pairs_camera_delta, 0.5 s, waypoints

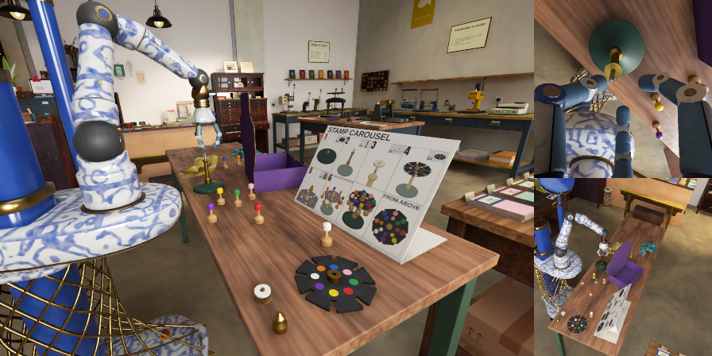R -246 -131 996, 4 95 32, 74 19 -65, 41, tips 0 -29 146, 25 14 146, -25 14 147. Base. Camera 1191, -4 -95 -32

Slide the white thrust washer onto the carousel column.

position x=+91 y=+42 z=-118 rotation rx=+0.3 ry=+1.0 rz=+0.5 grip=+1 thumb thumb_x=+0 thumb_y=+0 thumb_z=+0 index index_x=+1 index_y=+0 index_z=+0 middle middle_x=+0 middle_y=+0 middle_z=+0 | base forward=+0 left=+0 turn_left=+0.0
